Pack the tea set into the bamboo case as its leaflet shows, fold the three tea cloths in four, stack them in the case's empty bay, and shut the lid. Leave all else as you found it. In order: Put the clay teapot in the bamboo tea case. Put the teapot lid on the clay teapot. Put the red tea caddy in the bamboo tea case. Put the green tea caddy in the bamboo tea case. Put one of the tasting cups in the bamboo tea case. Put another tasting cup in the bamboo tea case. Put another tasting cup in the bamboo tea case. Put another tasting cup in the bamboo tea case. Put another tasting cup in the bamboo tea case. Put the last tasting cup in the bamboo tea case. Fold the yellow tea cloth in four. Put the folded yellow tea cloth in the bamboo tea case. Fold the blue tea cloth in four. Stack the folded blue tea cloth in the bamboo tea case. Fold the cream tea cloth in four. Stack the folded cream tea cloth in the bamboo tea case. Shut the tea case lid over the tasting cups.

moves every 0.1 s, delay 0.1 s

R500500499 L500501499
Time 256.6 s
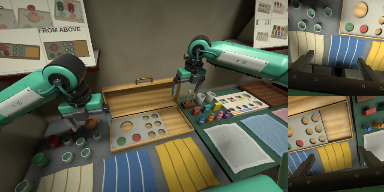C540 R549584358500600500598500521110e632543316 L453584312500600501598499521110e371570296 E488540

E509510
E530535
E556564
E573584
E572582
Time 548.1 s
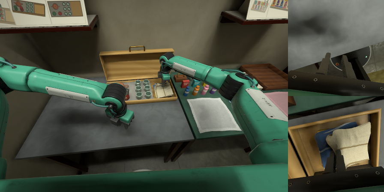C549 R533642404500600500511500401003e594577332 L475624315500600500591500459028e384551318 E497549

R498510515
R499508510500501500500
R500504505
hold
hold
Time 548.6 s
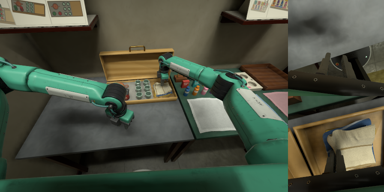C549 R533646410500600500508500400003e586579334 L475624315500600500591500459028e384551318 E497549

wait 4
R501500499
hold
hold
hold
R500500499500500500510
R500499500500500500527
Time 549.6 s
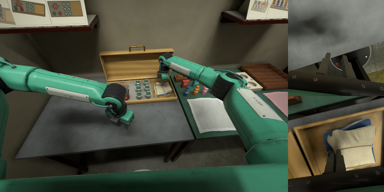C549 R533646410500600500508500400003e586579334 L475624315500600500591500459028e384551318 E497549

R500498501
R499498501501500500510
R499499501
R500499500
hold
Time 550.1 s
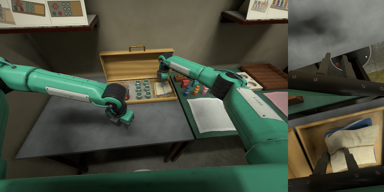C549 R533645410500600500508500400040e586578334 L475624315500600500591500459028e384551318 E497549

hold
hold
R500497499
R500493499
R500487499
R500484498500499500500
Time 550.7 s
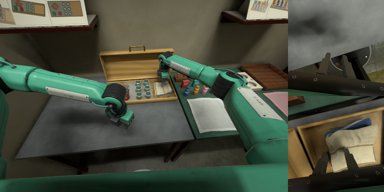C549 R533643410500600500508500400040e586577334 L475624315500600500591500459028e384551318 E497549

R501481495500498500500
R503480489499497500500
R506477481500494500500
R508475472500491500500
R510474467500489501500
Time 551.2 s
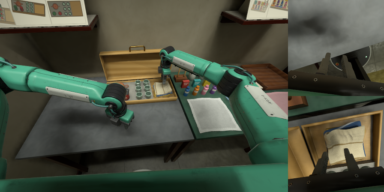C549 R534633406500600500513500401040e592573334 L475624315500600500591500459028e384551318 E497549

R510475467499489501500
R508480474499491500500
R505486481499493500500
R503493489
R501498495500499500500
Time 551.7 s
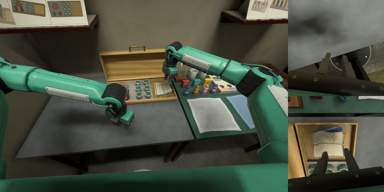C549 R538622393500600500530500405040e606568329 L475624315500600500591500459028e384551318 E497549

hold
hold
R505499492500498500504
R511498484500495500514
R519495474500493500500
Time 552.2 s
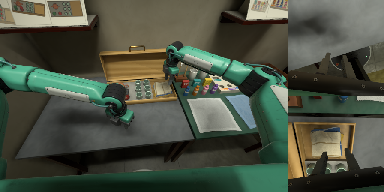C549 R539621391500600500532500405044e608568328 L475624315500600500591500459028e384551318 E497549

R523494466500491500510e533494480
R526493462500490500500
R526494462499489500511
R526494463499490500500
R526494462499490500510
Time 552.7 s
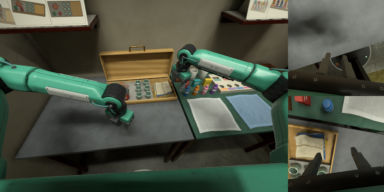C549 R551618375500600501547501411075e625566317 L475624315500600500591500459028e384551318 E497549

R526493462500490500500
R525493462500489500510
R525493462499489500500
R525494462499490500510
R526494462500490500500
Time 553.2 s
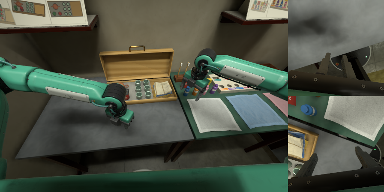C549 R564615355499600500562501422095e641564302 L475624315500600500591500459028e384551318 E497549

R525494463500490500505
R520495470499492500500
R514496479499494499500
R507498489
hold
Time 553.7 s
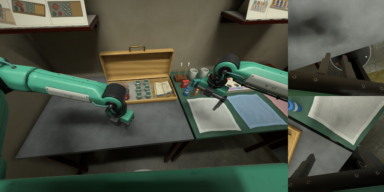C549 R575612340499600500573501432110e651562285 L475624315500600500591500459028e384551318 E497549

hold
hold
L501498505501497499500
L502495512502493498500
L503491521502489497500
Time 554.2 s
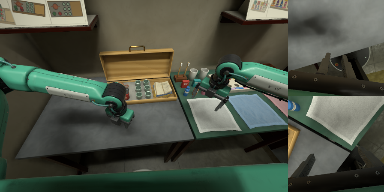C549 R576611339500600500574500433110e652561284 L475623316501600501593500462028e384551318 E497549

L504489527503486496500
L505487530504485495500
L505487530504485495500
L504487530504484496500
L504487531504484496500
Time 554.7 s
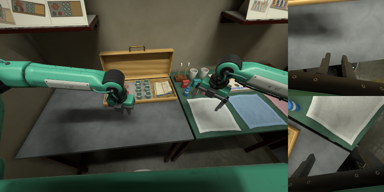C549 R576611339500600500574500433110e652561284 L477617331507599507599494486028e382550317 E497549

L505487531504485495500e501493500
L504487530504485495500
L504487530504484496500
L504487530503484496503
L505487531503485495500
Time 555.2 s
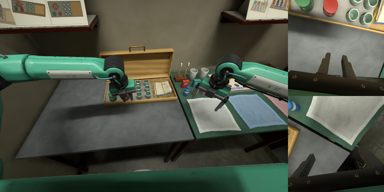C549 R576611339500600500574500433110e652561284 L479609347511598516598486514028e383547317 E497549

L504487531504485495500
L504487530504484495500
L504486530504484496500
L503487531504485496500
L503487531504485496500
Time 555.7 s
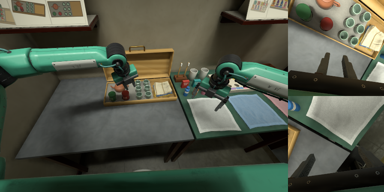C549 R576611339500600500574500433110e652561284 L481602363514596525589477539031e386546319 E497549

L503487530504484495500e509492504
L504486530504484495500e511492505
L504486530504485495500
L503486530504485496500
L503486531504485496500
